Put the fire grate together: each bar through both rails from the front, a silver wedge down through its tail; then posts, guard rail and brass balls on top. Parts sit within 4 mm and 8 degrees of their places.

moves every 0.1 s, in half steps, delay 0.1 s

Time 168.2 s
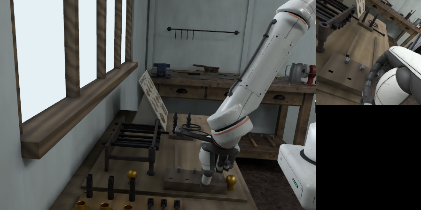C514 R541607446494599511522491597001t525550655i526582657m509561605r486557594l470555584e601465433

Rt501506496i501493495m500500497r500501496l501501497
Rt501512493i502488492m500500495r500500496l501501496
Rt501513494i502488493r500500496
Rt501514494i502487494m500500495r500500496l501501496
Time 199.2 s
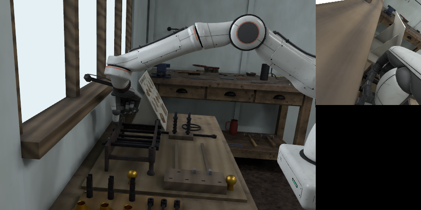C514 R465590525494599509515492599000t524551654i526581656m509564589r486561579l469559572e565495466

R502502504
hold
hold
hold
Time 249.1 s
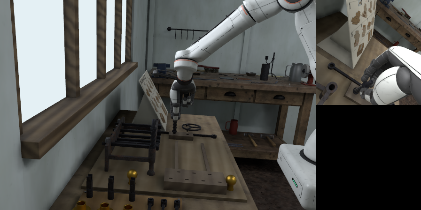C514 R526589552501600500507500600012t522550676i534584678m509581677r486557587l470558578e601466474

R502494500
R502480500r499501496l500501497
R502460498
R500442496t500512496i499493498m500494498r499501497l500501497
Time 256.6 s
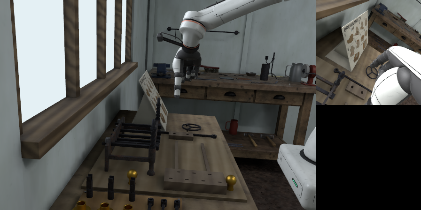C514 R524555535493600501507500600099t521485675i522648676m509562606r486557594l469556584e619457461

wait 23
R511510507t501505501i500495501
R520522514500502502500t501511502i500487502
R522528516502504504500t500515501i500483501
R524528516t500512500i500486500
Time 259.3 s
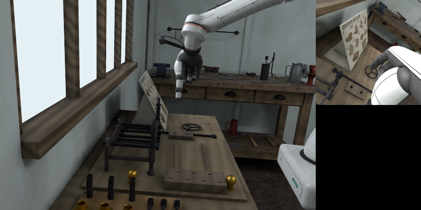C514 R526559537493600501508500600085t522493677i522638678m509562606r486557594l469556584e619457461

R524526516502502502500t500509500i500489500
R524526518502502502500t500511500i500488500
R524528518502504502500t500512500i500487500
R524528518502504504500t500510499i500488495
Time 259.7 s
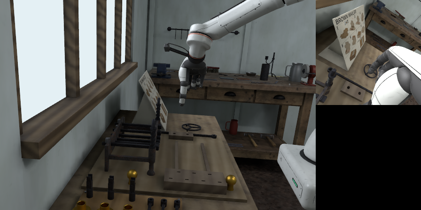C514 R531565541491600503510498599062t522508677i522620678m509562606r486557594l469556584e620457462

R524528516t500509499i500488486
R524528516504502502500t500509496i502488480
R524528516504504502500t500510489i502489485
R524528516502504502500t501510483i502490493
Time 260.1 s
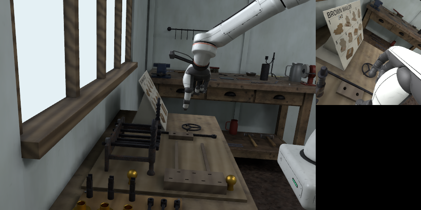C514 R536572545489599505512497599039t522522674i523602660m509562606r486557594l469556584e620457463

R524528518502502502500t500506488i501490499
R524528518502502502500t501506489i501489500
R522526516502504504500t501509494i500495500
R524528516504504504500t502510496i501494500
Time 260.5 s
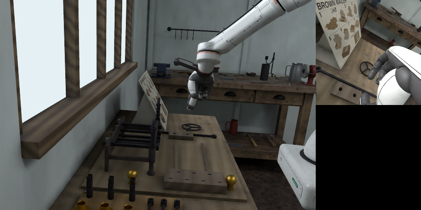C514 R540578549488599506514496599022t523532657i525589657m509562605r486557594l469556584e619457465

R524528516t501508499
R524528516502502502500t500507500
R524528516502504502500t500499500i500499499
R522528516502504502500t500500499i500496498m500500499r500500499l501500499
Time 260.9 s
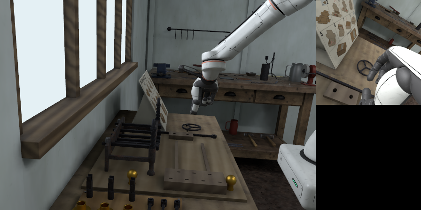C514 R545584553486599508516495599010t524543655i526585657m509562605r486557594l469556584e618458467

R522530516502504502500t500501500i499500500m500500501r499500500l501500500
R522530516504502504500t500506500m500500501
R522528516504502504500t500506500m500500501r500500501l500500501
R524528516502504502500t501504499i501496498m500500498r500500499l500500499
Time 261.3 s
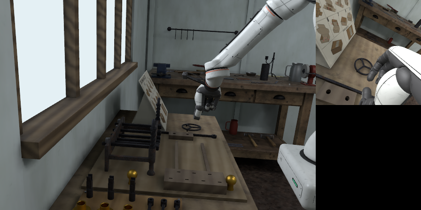C514 R549591557484598510518493598007t524545654i525585657m509562606r485557594l470556584e616459470

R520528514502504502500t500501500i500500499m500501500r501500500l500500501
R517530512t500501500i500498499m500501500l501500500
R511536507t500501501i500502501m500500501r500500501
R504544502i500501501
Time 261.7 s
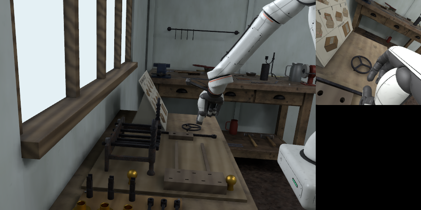C514 R553598560483598511520493598004t524548654i525584656m509562605r486557594l470556584e614461474

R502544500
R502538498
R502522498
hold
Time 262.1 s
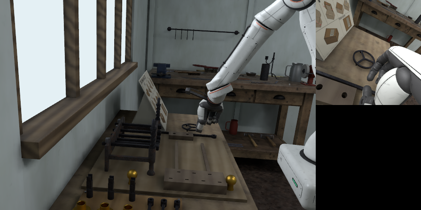C514 R553607560484598511520492598004t525548655i526585657m509562605r486557594l470556584e608464479

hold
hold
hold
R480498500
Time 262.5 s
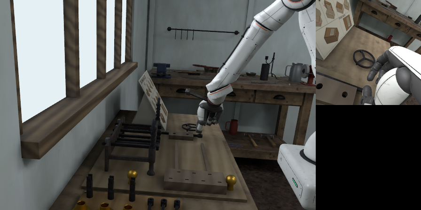C514 R553607560483598511520492598004t525548655i526585657m509562605r486557594l470556584e608464479

R456496501
R428494501
R410494503
R398494505
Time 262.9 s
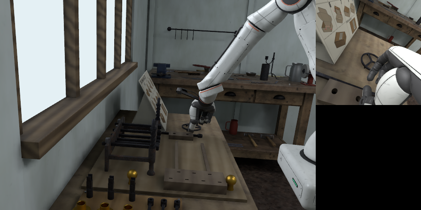C514 R542607560483598511520492598004t525548655i526585657m509562605r486557594l470556584e603467480

R402496504
R412496503502500502500
R432500501
R458504500500500502500
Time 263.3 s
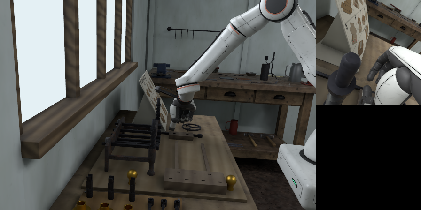C514 R521606561484598512521492597004t525548655i526585657m509562605r486557594l470556584e593473481

R482508500
hold
R500500500
hold
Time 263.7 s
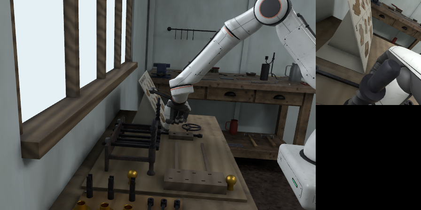C514 R517608561484598512521492597004t525548655i526585657m509562605r486557594l470556584e589476482

hold
R502514500
R502528500
R504532500
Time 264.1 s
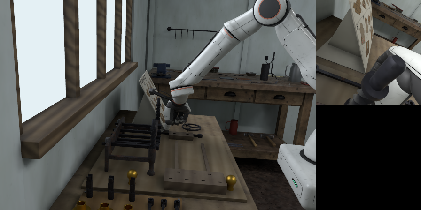C514 R517610561484598511521492598004t525548655i526585657m509562605r486557594l470556584e588477483

R502522498
R502512498
hold
hold
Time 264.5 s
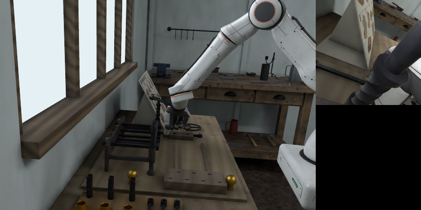C514 R517614561483598512521492597004t525548655i526585657m509562605r486557594l470556584e586480484

Rt500503500i500497500
Rt499505500i500495500
Ri500495500
Rt500504500i501495500
Rt500503500i501494500
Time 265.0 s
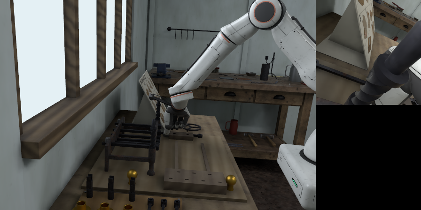C514 R517615561483598512521492597000t525552655i526581657m509561605r486557594l470556584e586480484

Rt499499499i500499499
R502500500t500507496i501493495m500500498r500501498l500500499
Rt502516491i503485490m500500495r500500496l500500496
R502500500t503522488i504480487r500500496
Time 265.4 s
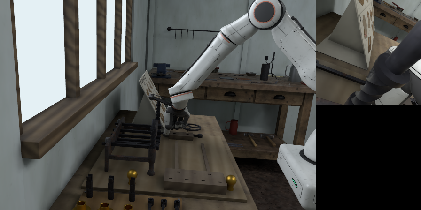C514 R517615562484598512521492597000t525554654i526578656m509562604r486557593l470556584e586480484

R502500500i504481488m500500495r500500496l501501496
R502502500i503480488m500500496r500500496l501501496
Rm500500496r500500496
Rm500500496r500501496l500501497
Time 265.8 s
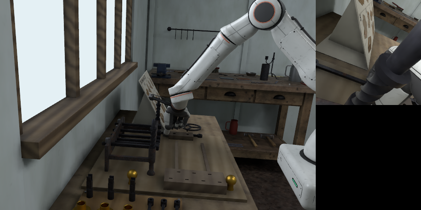C514 R517615562483598512521492597000t526554654i527578656m509562597r486557587l470557578e585480484

Ri503480488m500500496r500501496l500501497
Rm500500496r500501496l500501497
Rm500501496r499501496l500501497
hold
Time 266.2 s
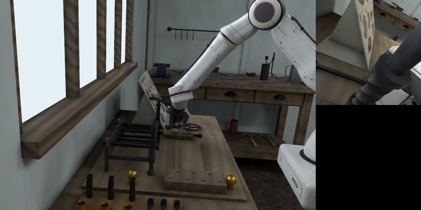C514 R517615562483598512521492597000t524554654i526578656m509562592r486558582l470558574e585480484

Rm500502498r499502498l500501498
hold
R502496500
R502488498m500500499r500502499
R504474498
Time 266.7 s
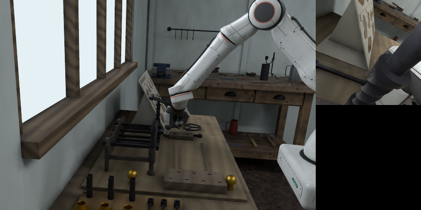C514 R517615562483598512521492597000t525554654i526578656m509564589r486560580l469559572e585480484

R504454498
R502438500
R500416500500496500500
R502398498500492500500
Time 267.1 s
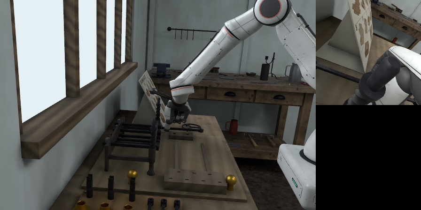C514 R517606562483598512521492597000t524554654i526578657m509564589r486561579l469559572e589476482

R502386498500486500500
R502390498500480500500
R500392496500474500500
R501394492498470500500
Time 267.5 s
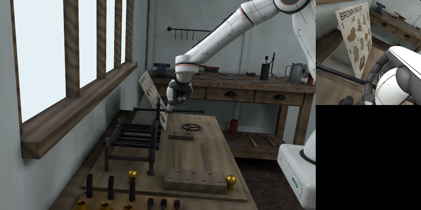C514 R517584561482598510511491599000t524554654i526578657m509564589r486561579l469559572e602466476

R498408482500466500500
R495428470500464500500
R494454460500462500500
R491472455498462500500
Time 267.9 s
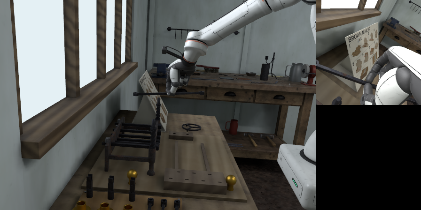C514 R516565557481598506486492599000t524554654i526578657m509564589r486561579l469559572e614459469

R489488449498462500500
R488496445498464502500
R488500441498462500500
R488500441498462500500
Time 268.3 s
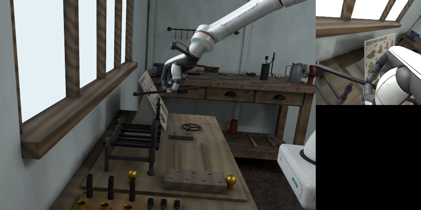C514 R514562546480598500459492591000t524554654i526578657m509564589r486561579l469559572e621457465

R488500445498464502500
R489500451498468502500
R489502451498468500500
R487500451498470500500
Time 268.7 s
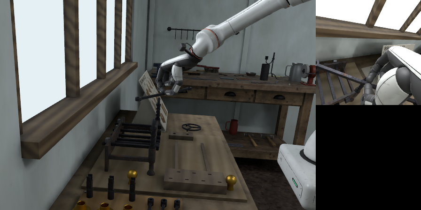C514 R511562534481598495436492577000t524554654i526578657m509564589r486561579l469559572e624456463

R487500449498468500500
R488500447498466500500
R488500443496464502500
R486498441496464502500
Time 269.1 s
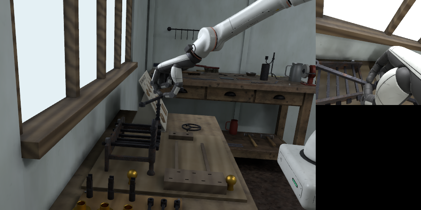C514 R508562523484598491419492559000t524554654i526578657m509564589r486561579l469559572e625456462

R486500441498462500500
R486500441498462500500
R486500443496464500500
R489500451496470500500
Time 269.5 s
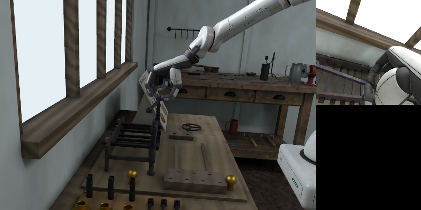C514 R505562510487598486406492534000t524554654i526578657m509564589r486561579l469559572e624456462

R492500463496476500500
R496500480
hold
R502498498498500500500
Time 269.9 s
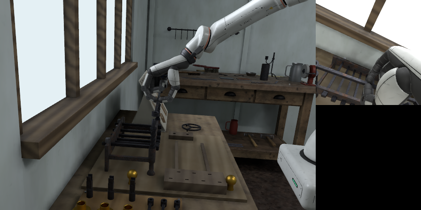C514 R503562503489598483402492518000t524554654i526578657m509564589r486561579l469559572e621457463

hold
R502500500
R500510502496500500500
R500518502494500501500
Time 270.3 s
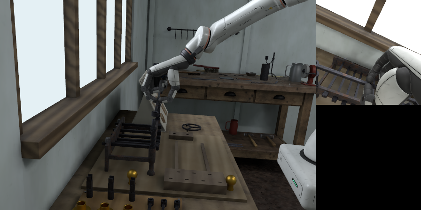C514 R503563502489598483402493518000t524554654i526578657m509564589r486561579l469559572e621457463

R500518500
R500512500498500500500t504522487
R502510500
R502508500
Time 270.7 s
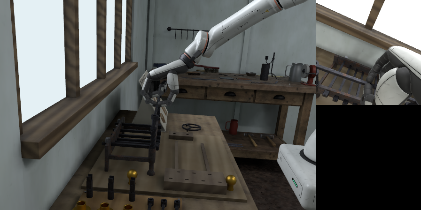C514 R503567503489597480402493518000t524554654i526578657m509564589r486561579l469559572e619458465

R502504498
hold
hold
R504498500
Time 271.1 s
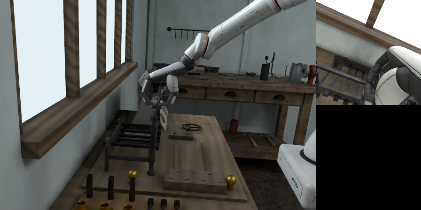C514 R503568502489597479402493518000t524554654i526578657m509564589r486561579l469559572e618458466

R504500500
R502504500
R502510500
R502516500
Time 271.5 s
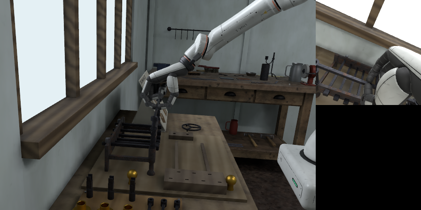C514 R503569502489597479402493518000t524554654i526578657m509564589r486561579l469559572e618458466

R502518500
R502516500
R502508500
hold
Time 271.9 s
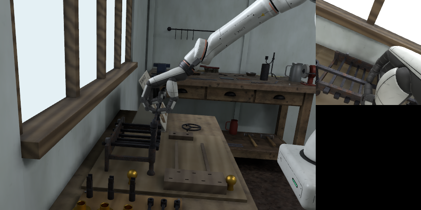C514 R503573502489597479402493518000t524554654i526578657m509564589r486561579l469559572e616459467

hold
R502498500t503517491i503485491
Rt501506497i501494497
Rt500499500i500501500
Rt500498500
Rt500498500i500502500
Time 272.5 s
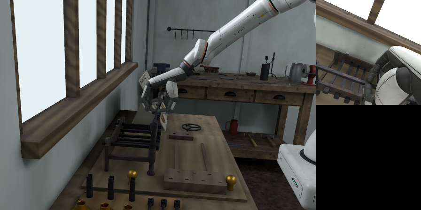C514 R503574502489597480402493518000t525553655i526579657m509564589r486561579l469559572e616459467

Rt500498500i500502500
Rt500495500i499506500m500499503r500499502l500499502
Rt500495500i499507500m500499508
Ri499505500m500497510r500497508l500499506
Rm500499510r500498506l502496506
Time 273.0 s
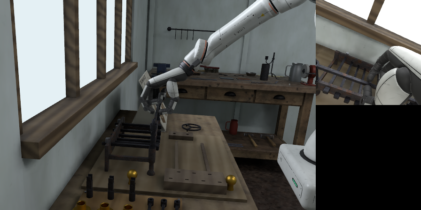C514 R503574502489597480402493518005t524548654i525585657m509563592r486560581l468558573e616459467

R502496500m500500503l501498508
R502480500m500500503r500500503
R502464500m500500503r500500503l500501504
R502458500r500500503l501500502
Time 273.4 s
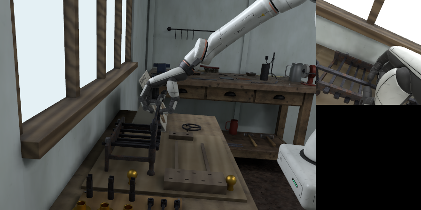C514 R503572503489597480402493518007t524546654i525587657m509561601r486558588l469556582e616458467

R502464500m499501503r500500503
R502478500r500500503l501499501
hold
Rr500499502
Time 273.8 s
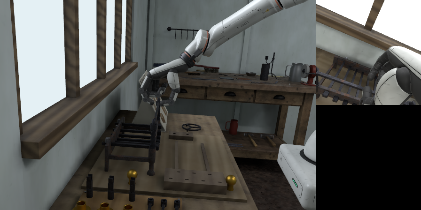C514 R503565503489597480402493518007t524546654i525588657m509561604r486558592l470556584e619457465

hold
hold
Rt500496506i500505507m500500507
Rt500479518i498523519m499503528
Rt500458522i501544520m498531559
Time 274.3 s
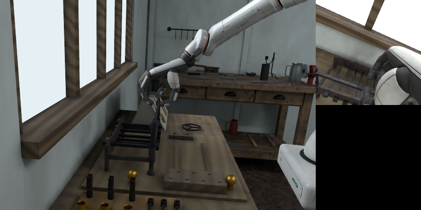C514 R503565503489597480402493518012t524543659i525592663m509561610r486557594l470555585e619457465

Rt500452514i508546511m497577562
Rt499463502i506529501m501572538
Rt497481497i507514497m503546509
Rt497491498i504506498m503521500
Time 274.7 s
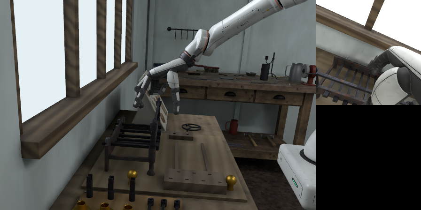C514 R503565503489597480402493518126t524490677i530642679m507634678r486557594l470555585e619457465

hold
hold
hold
hold
R496488482500502498500t500509502i500497500m500495500
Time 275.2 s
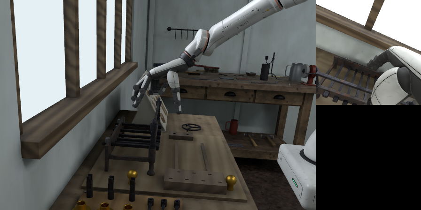C514 R503565503489597480402493518136t521485675i533644678m509649678r486557594l470555585e619457465

R490478463502504498500t500515502i500491500m500489500
R484470447506504497500t500514501m500488500
R484470441506506497500t500510499i500496498m500488500
R481470438506506497500t500508499i500494499m500488500
